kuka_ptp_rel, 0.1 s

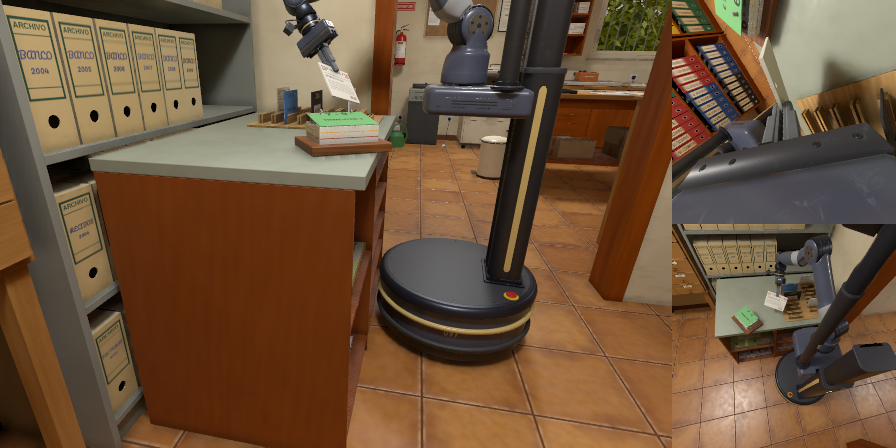R joints -25 51 69 21 88 -60, 427 258 962, -55 13 -82, 81 -14 -57, 3. Torso joints 533. Base. Camera 74 1410 968, 26 -89 -38, -96 -29 1

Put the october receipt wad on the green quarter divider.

PTP_REL {A1 -0.53, A2 1.67, A3 -1.22, A4 4.10, A5 1.62, A6 1.58}
GRIP(0.0)
